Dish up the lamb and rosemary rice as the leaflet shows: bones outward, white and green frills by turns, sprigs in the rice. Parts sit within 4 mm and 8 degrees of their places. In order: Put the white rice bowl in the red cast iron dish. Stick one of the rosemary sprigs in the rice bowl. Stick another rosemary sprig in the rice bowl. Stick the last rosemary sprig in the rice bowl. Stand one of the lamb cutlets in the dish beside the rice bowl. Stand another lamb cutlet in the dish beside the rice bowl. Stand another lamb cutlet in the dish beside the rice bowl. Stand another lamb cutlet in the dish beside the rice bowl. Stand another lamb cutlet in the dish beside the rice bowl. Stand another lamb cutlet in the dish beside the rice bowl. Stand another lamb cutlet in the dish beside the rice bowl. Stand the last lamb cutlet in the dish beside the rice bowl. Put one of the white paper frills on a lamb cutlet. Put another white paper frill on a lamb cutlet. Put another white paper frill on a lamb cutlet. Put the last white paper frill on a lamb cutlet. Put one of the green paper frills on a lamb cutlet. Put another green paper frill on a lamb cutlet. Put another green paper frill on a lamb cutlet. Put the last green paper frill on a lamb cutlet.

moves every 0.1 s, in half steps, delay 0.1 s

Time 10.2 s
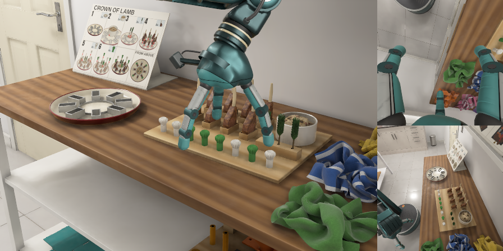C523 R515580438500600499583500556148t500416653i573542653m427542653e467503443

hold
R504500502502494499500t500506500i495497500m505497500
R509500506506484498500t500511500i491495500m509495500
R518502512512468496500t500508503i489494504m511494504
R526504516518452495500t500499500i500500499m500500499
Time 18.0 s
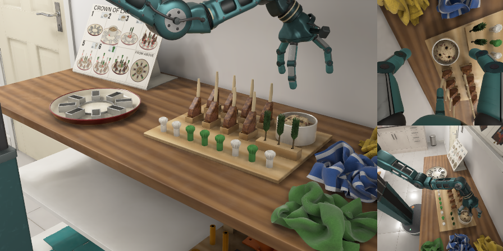C523 R574586540517599500402517498130t500427653i563537653m437537653e488542511

R497528497
R497510499
hold
hold
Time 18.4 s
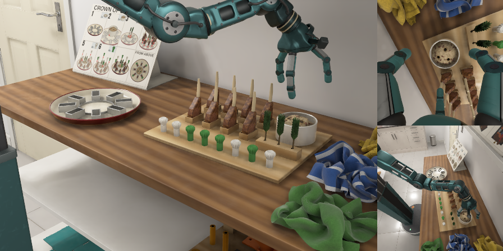C523 R574591539517598500402517498130t500427653i563537653m437537653e487544510

hold
R500502500
R500510500e500510500
R500524500e500526500
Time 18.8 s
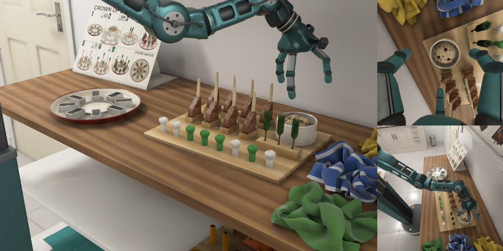C523 R574592539517598500402517498130t500427653i563537653m437537653e487544510

R500542500e500542500
R500552500e499548498
R500558500e497548499
R500552500e500546500
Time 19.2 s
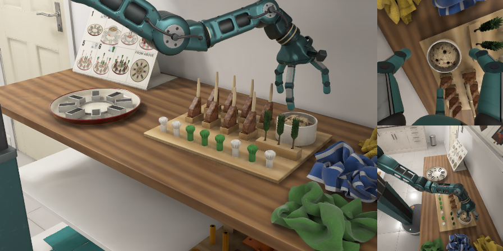C523 R574601539517598500402517498130t500427653i563537653m437537653e487551510

R500544500e500546500
R500530500e500544500
Re500528500
hold
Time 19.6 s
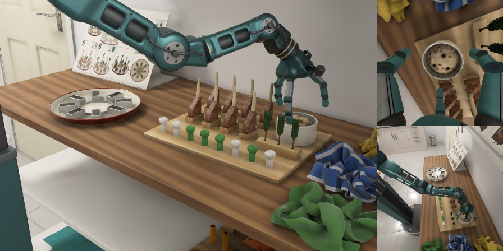C523 R574609539517598500402517498130t500427653i563537653m437537653e487561510

hold
hold
hold
R500526500500502500500t500504500i498499500m502499500
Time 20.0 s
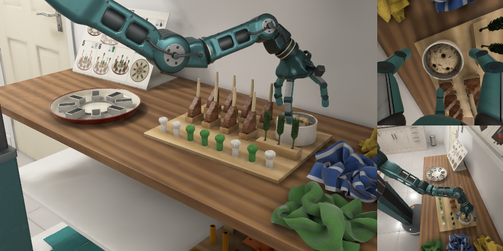C523 R574609539517598500402517498130t500427653i563537653m437537653e487562510

R500552500t500506500i496498500m504498500
R498562501
R500552500i496498500m504498500
R500532500i496498500m504498500
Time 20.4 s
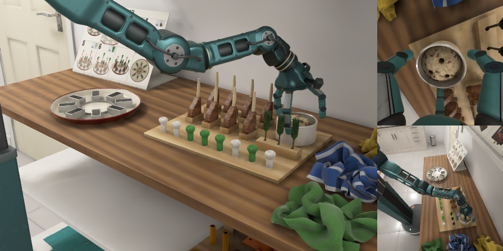C523 R574618539517599500402517499121t500432653i560535653m440535653e487562510

Rt500501500i496498500m504498500
Rt500502500i496498500m504498500
Rt500503500i496498500m504498500
Rt500503500i496498500m504498500
Rt500503500i496498500m504498500
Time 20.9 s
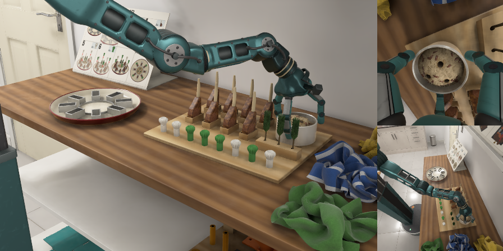C523 R574621539517598500402517499111t500435653i555532653m445532652e487562510

Rt500503500i496498500m501500500
Ri495497500m505497500
Rt500512500i483490500m517490500
Rt500521499i472484497m529483497
Rt500524498i469482495m532482495
hold
R500496500
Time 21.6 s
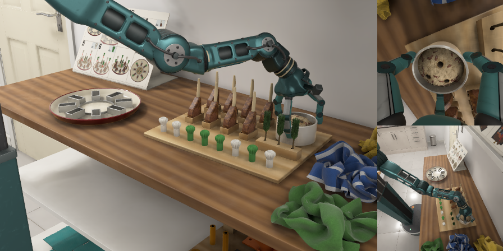C523 R574621539517599500401517499105t500438652i552530652m447530652e487562510

R500480500t500522499
R499458503
R491420510501504497500
R477390518500508500500
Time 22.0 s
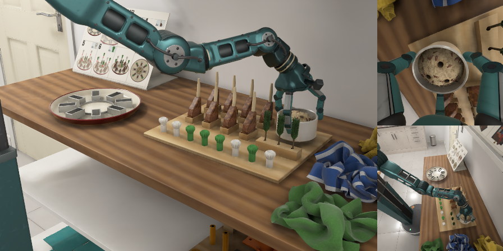C523 R574616539517599500402517499105t500438652i552530652m447530652e487562510

R460372528500512500500
R442372539500514500500
R421390552500516500500
R403410561501516502500
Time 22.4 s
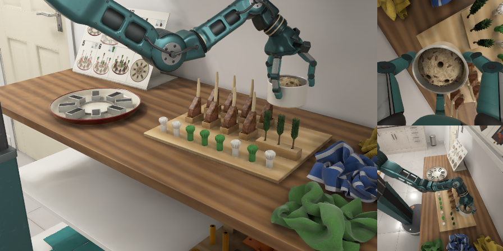C523 R565592545518598499402518508105t500438652i552530652m447530652e485562515

R385438568499516503500
R375460572499514503500
R369480572499510503500
R367492571
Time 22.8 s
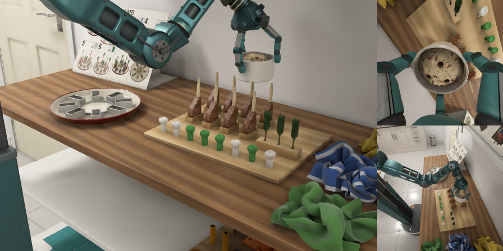C523 R542580559517598498403518518105t500438652i552530652m447530652e476563525

R366502569
R365508567
R366512565498496501500
R366514565498492501500
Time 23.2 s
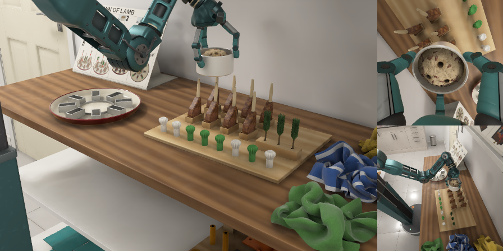C523 R515581573517598497403517519105t500438652i552530652m447530652e462568533

R364518563501490502500
R364520559501488502500
R365524555501484502500
R366526552498482501500i469484495
